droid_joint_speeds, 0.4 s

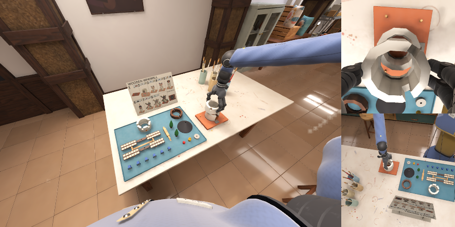R joints 109 47 -125 99 -67 10 -64, 776 -379 165, -1 0 -100, -92 -40 1, 104, tips 0 -67 176, 15 59 178, -15 59 178. Torso joints 727. Base. Head -3 47. Camera 137 -11 782, 68 -3 -74, -5 -100 0

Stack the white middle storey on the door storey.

[-0.02, 0.03, -0.03, -0.05, 0.03, -0.01, -0.07, 0.41, 0.000, 0.000, 0.000, 0.000, 0.000, 0.000, 0.000, 0.000, 0.000, 0.001, 0.000, 0.000, 0.000, 0.00, 0.00]
